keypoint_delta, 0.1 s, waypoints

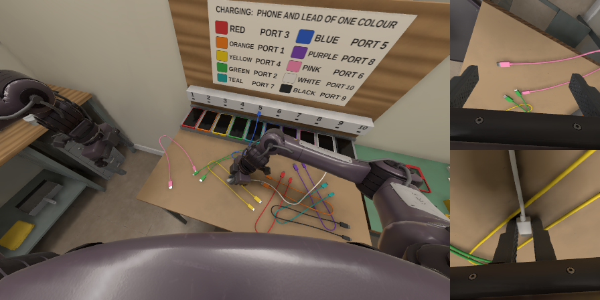R 30 623 273, -39 92 0, 1 0 -100, 17. L -358 460 288, 25 97 3, -13 0 99, 110. Base. Head 0 55. Camera 638, 0 82 57, 100 0 0

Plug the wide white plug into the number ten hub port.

R500502500500500484500500518 L500500500 B500501500 E499499
